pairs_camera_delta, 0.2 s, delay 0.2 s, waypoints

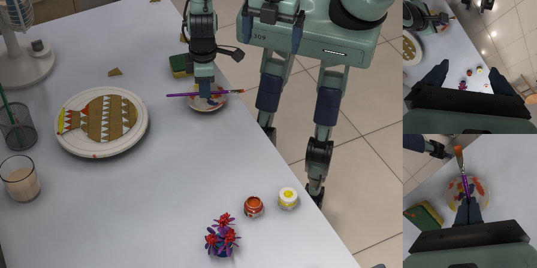R 9 -112 1581, 3 66 75, 5 75 -66, 7. L 148 -197 1281, 3 66 75, 94 24 -26, 94. Camera 1910, -3 -66 -75

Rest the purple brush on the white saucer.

R: position x=+3 y=+5 z=+11 rotation rx=+0.1 ry=+0.2 rz=+0.1 grip=-7 | L: position x=+0 y=+0 z=-1 rotation rx=+0.1 ry=+0.0 rz=+0.0
